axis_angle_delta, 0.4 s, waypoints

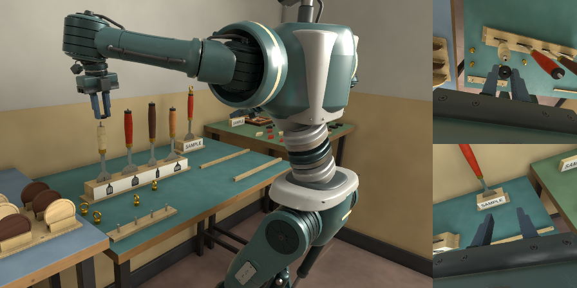R 474 -331 207, 87 -7 -50, -9 -100 0, 42. L 529 276 280, 0 -9 -100, 1 -100 9, 22. Base. Camera -373 782 502, 62 -72 -30, -75 -66 4

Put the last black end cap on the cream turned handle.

right position: 0.0 0.0 0.0
left position: 0.7 0.0 -0.3; gripper: 0.0
base: 0.0 0.0 0.0
